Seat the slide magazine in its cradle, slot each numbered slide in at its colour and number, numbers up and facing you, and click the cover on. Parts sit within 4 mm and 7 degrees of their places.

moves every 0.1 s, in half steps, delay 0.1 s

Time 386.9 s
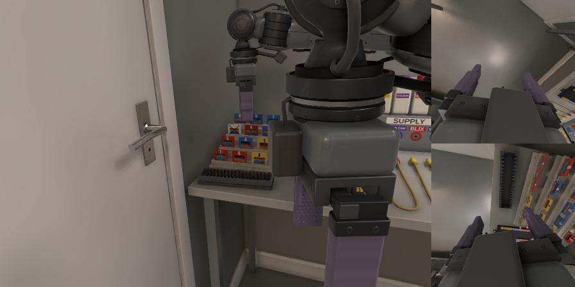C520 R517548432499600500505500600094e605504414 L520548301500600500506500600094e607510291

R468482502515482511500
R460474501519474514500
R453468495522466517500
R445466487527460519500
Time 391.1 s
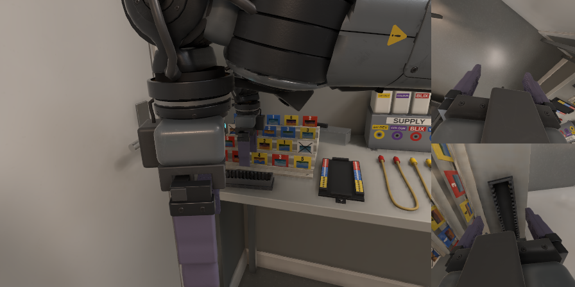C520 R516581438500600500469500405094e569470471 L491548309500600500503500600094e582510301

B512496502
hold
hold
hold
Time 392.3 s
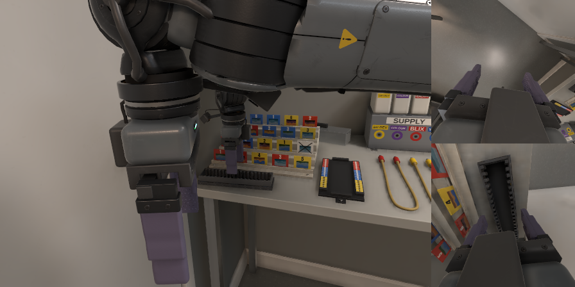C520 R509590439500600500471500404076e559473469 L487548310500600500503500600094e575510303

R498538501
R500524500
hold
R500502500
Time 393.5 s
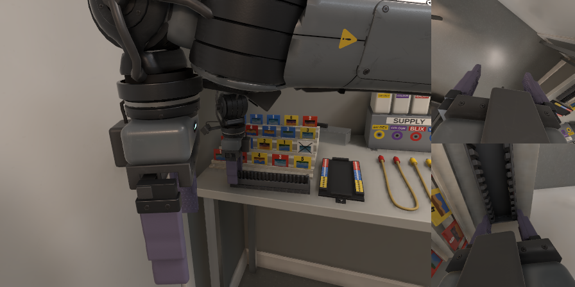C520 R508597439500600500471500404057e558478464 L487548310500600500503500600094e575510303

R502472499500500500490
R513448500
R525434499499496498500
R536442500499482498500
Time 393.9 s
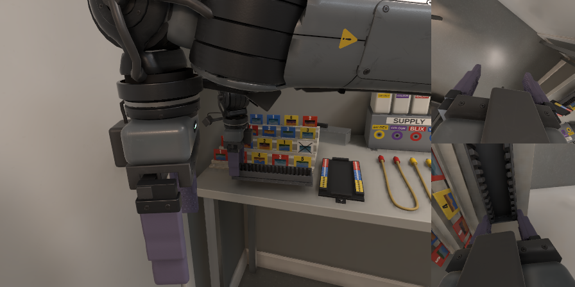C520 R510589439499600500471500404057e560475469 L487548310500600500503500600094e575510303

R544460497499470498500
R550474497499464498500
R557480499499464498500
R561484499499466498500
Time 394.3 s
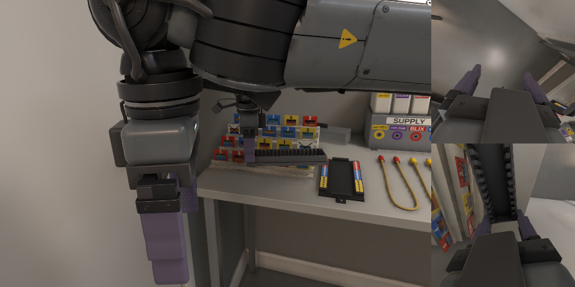C520 R521580439499600500494500400057e565468478 L487548310500600500503500600094e575510303

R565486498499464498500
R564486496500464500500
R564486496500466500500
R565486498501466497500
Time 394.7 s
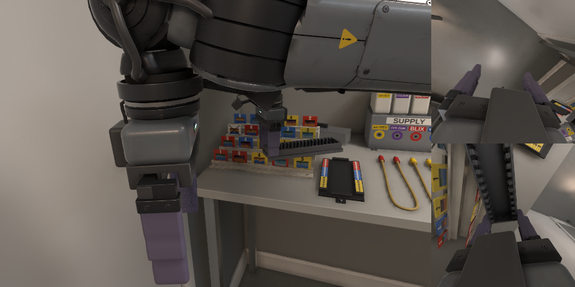C520 R535577438499600500522500402057e572464485 L487548310500600500503500600094e575510303

R565484498501464497500
R565484498499464498500e525480521
R565486498499466498500
R563486498499466498500
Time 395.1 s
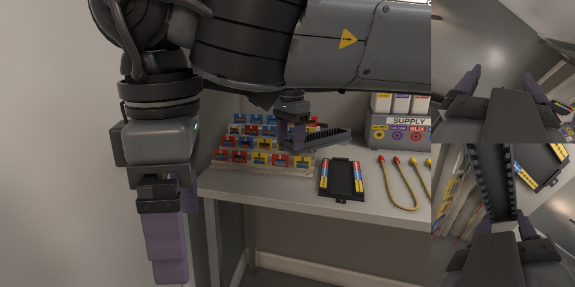C520 R549574437499600500548500412057e578461490 L487548310500600500503500600094e575510303

R565486498499464498500
R565484498500464500500
R565486498502466499500
R563488497502466499500
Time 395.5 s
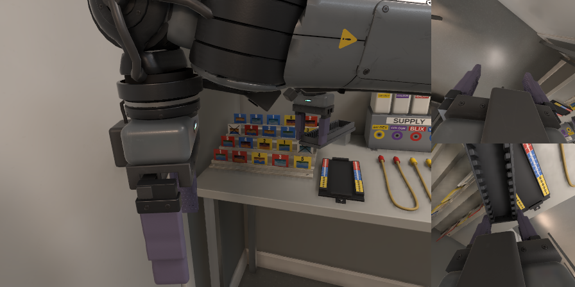C520 R564570437499600500570500429057e585458495 L487548310500600500503500600094e575510303

R561490497499464498500
R555496499499464498500
R551506499501466497500
R548528498502474499500
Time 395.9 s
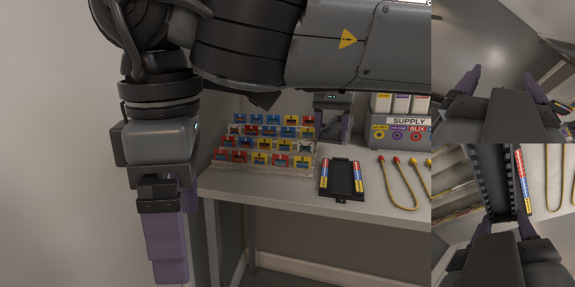C520 R577569436500600500587500451057e592455497 L487548310500600500503500600094e575510303

R542550498500482500500
R527570499e486532486
R511578500
R503560501502500499500
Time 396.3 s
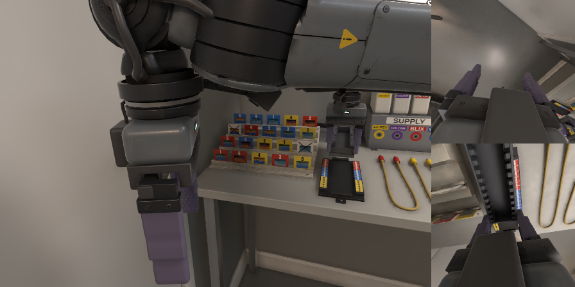C520 R584582436500600500592500461057e592460496 L487548310500600500503500600094e575510303

R503534501
R501514502
R498504501
hold
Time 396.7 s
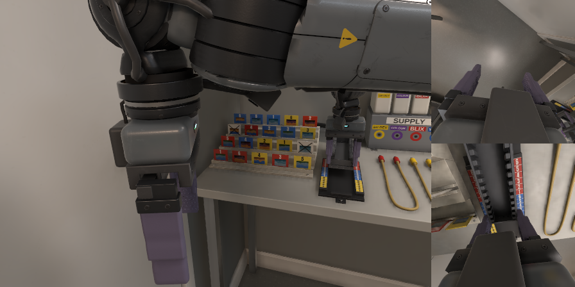C520 R584589436500600500592500461057e590466493 L487548310500600500503500600094e575510303

hold
R502502499
R502508499502498499500
R503512501
R503514501
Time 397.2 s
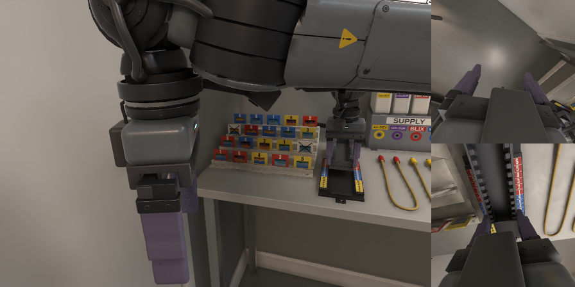C520 R584590436500600500592500461057e589466493 L487548310500600500503500600094e575510303

R502514499500500500500
R500514500
R500514500
R500512500
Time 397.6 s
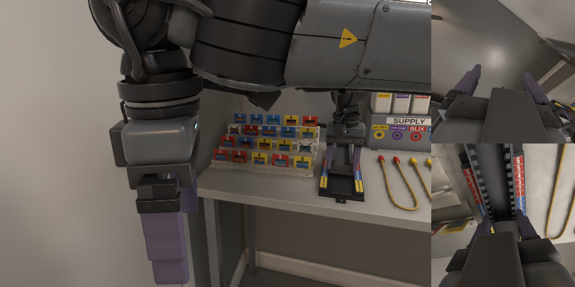C520 R585593436500600500592500462057e589468491 L487548310500600500503500600094e575510303

R499512498
R500512500
hold
hold
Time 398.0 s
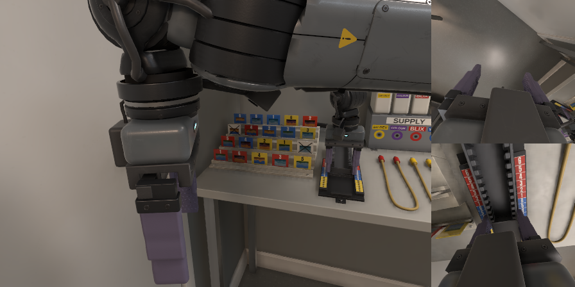C520 R584595436501600502592500462058e587470490 L487548310500600500503500600094e575510303

R499498498
R499492496499498503500
R497492491
R491496482500500500500
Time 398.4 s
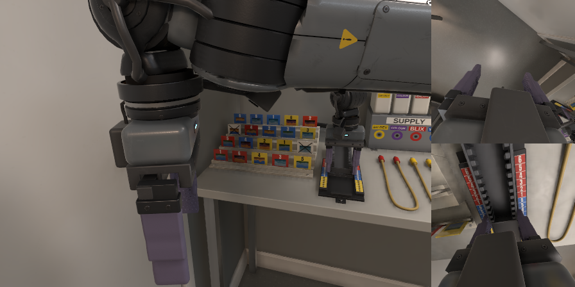C520 R584595435500600500593500462057e588470491 L487548310500600500503500600094e575510303

R483498466
R479500454
R479500448
R478500446
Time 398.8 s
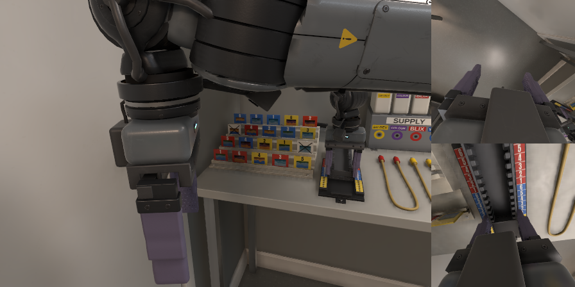C520 R581594429500600500593500462057e584473487 L487548310500600500503500600094e575510303

R479498448
R478498451
R484500461
R489500476
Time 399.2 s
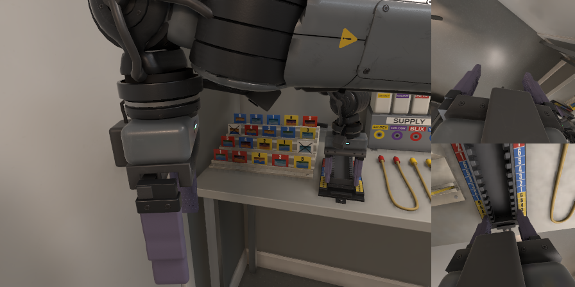C520 R577594417500600500593500462057e578479480 L487548310500600500503500600094e575510303

R497500491
hold
R500498500
hold
hold
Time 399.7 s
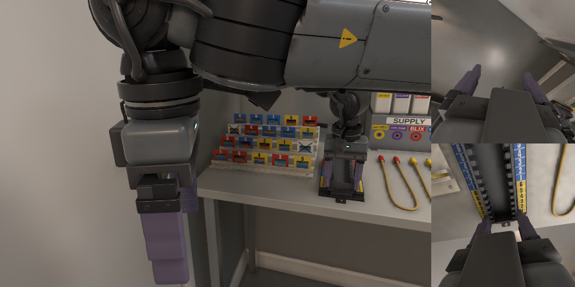C520 R575594413500600500593500462057e576480478 L487548310500600500503500600094e575510303

R499500498
R499502496500498500500
R499502496498498501500
R500502500496500501500
R501502502494500502500
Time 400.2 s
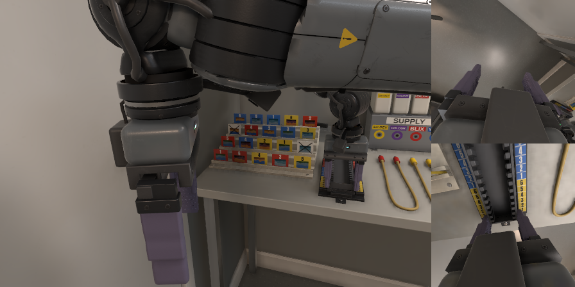C520 R575594413499600499593500463057e576481478 L487548310500600500503500600094e575510303

R501504502494500502500
R501504502496500501500
R501506502
R501504502497500503500
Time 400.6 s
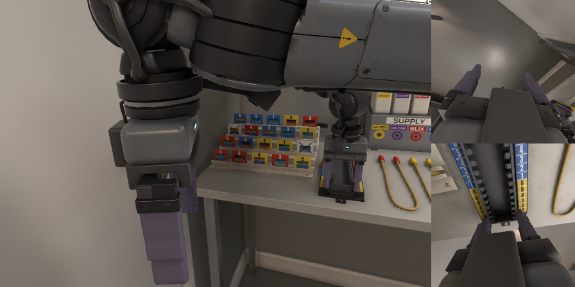C520 R575595413499600496593500463057e577480479 L487548310500600500503500600094e575510303

hold
hold
R501504502498500501517
hold
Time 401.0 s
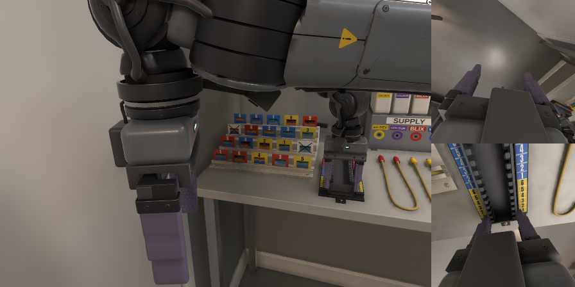C520 R575595413498600495593500463057e578480480 L487548310500600500503500600094e575510303

hold
hold
R500498500
R500488500
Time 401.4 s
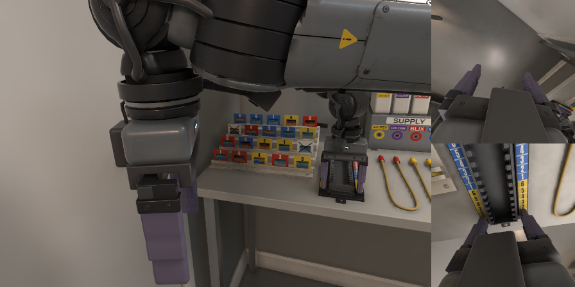C520 R575596413498600494593500463074e578480480 L487548310500600500503500600094e575510303

R498474501
R497452503
R491432510502500499520e494462524
R475424526508500497500
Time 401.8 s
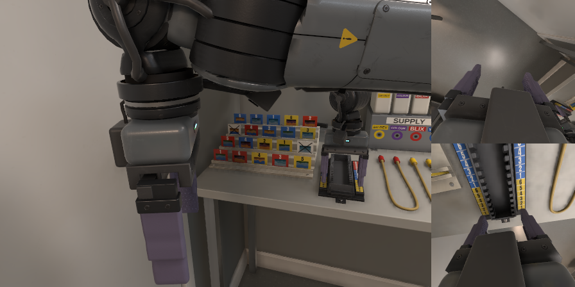C520 R575590413497600494593500463074e579476482 L487548310500600500503500600094e575510303

R459430545513500495500
R446450562518500491500
R437468572522500490500
R431476574524502491500
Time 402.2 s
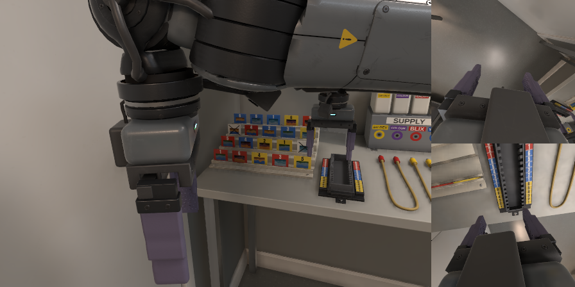C520 R567575422501600503593500463090e575467486 L487548310500600500503500600094e575510303

R430478576524502491500
R430478576524500489500
R432480576524500489500e457474481
R431480574522500490500e444458474
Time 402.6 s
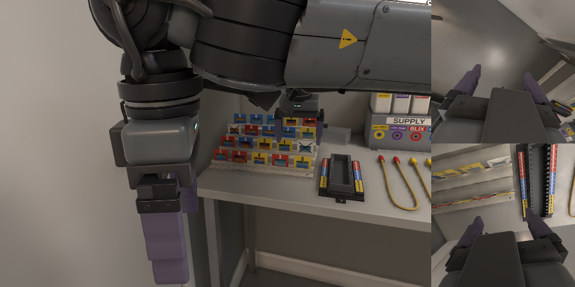C520 R551570439508598520593500462094e568463483 L487548310500600500503500600094e575510303

R432478576523500492500e440450469
R438478569523500492500e447460466
R447482560519500493500e455472465
R462488541513500495500e470480475
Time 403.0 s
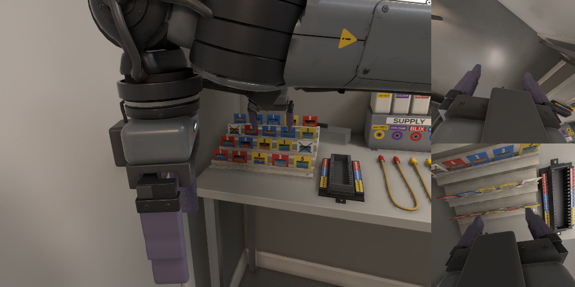C520 R537565455515592536593500462094e556454477 L487548310500600500503500600094e575510303

R475492526508500497500e481488483
R490496512e490494491
hold
hold
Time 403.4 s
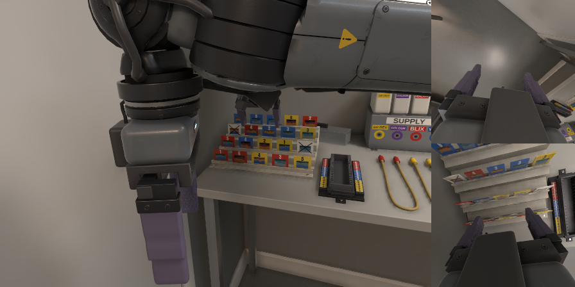C520 R531563462517589542593500462094e552450473 L487548310500600500503500600094e575510303

hold
hold
R494504500496500501462
R487510500489500504500
R478518499482502509500
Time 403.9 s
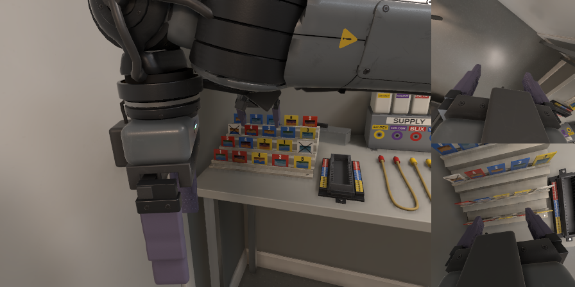C520 R530564462517590541593500462094e552450473 L487548310500600500503500600094e575510303

R470524500474500511500
R464528500469500513500
R465528502467500514500
R466530500467500514500
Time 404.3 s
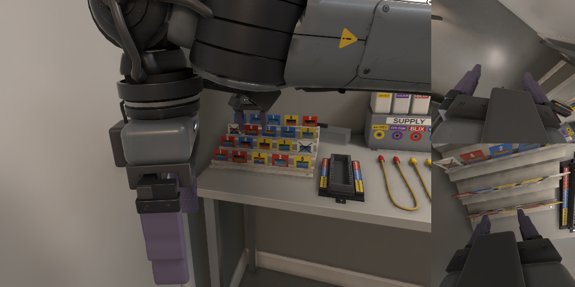C520 R524569462510597524592500462056e558450479 L487548310500600500503500600094e575510303

R466532500469500513500
R467544503478500510500
R468552505488500507500
R477546502
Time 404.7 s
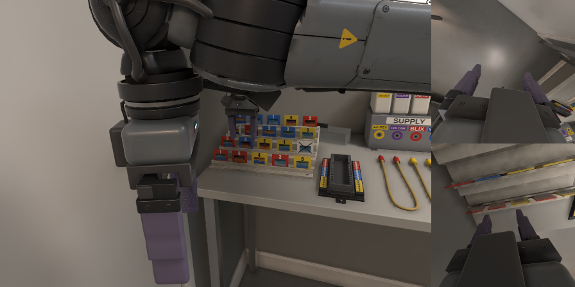C520 R516576463501600503592500462056e563454483 L487548310500600500503500600094e575510303

R486532503
R494516502
R500504500500500500500
hold
